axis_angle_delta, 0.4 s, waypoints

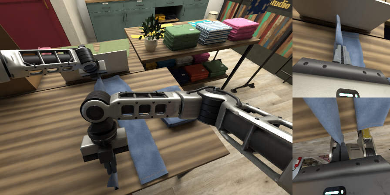R 196 103 930, -43 -4 -90, 27 -96 -8, 4. L 628 253 943, 59 17 -79, 27 -96 0, 4. Base. Head 0 49. Camera 118 0 1338, 66 0 -75, 0 -100 0

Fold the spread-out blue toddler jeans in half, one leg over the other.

right position: -0.4 0.7 0.1; rotation: 0.00 0.00 1.00 2.5
left position: -1.1 2.5 0.1; rotation: -0.04 0.02 1.00 2.3; gripper: 0.3
base: 0.0 0.0 -1.7
head: 0.1 0.0
